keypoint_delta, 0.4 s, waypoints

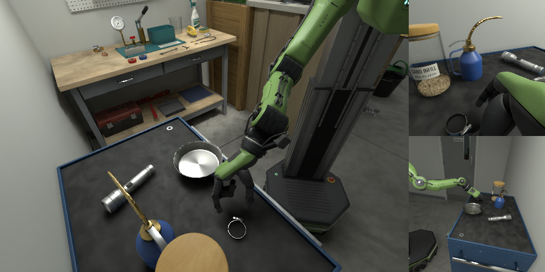R 44 451 249, 4 81 -58, -100 0 -6, 34, tips 14 13 124, 15 80 126, 6 43 74, -10 40 66. Camera 491, -4 66 75, 100 6 0

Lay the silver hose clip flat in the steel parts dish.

R497528462515498505507499496t500500500i500500500m500500500r500500500
